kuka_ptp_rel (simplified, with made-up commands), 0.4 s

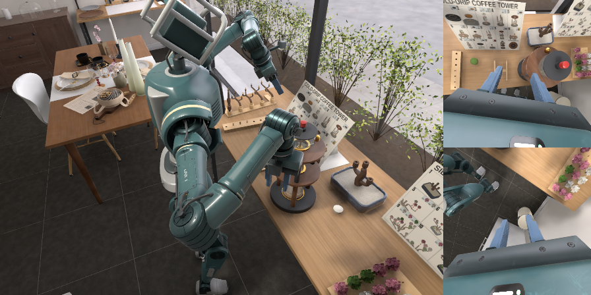R joints 103 94 -77 133 -72 110 -17, 269 -369 433, 0 0 -100, 85 -53 0, 36. L joints 110 30 -80 126 -92 98 94, 380 69 482, 47 -2 -88, -3 -100 0, 60. Torso joints 495. Base. Camera 97 -899 1053, 4 75 -66, 99 -11 -7

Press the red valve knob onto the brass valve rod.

R: PTP_REL {A1 0.04, A2 -0.06, A3 0.05, A4 0.08, A5 0.07, A6 0.04, A7 0.16}
L: PTP_REL {A1 -0.02, A2 1.65, A3 0.46, A4 1.25, A5 0.41, A6 0.16, A7 -0.38}
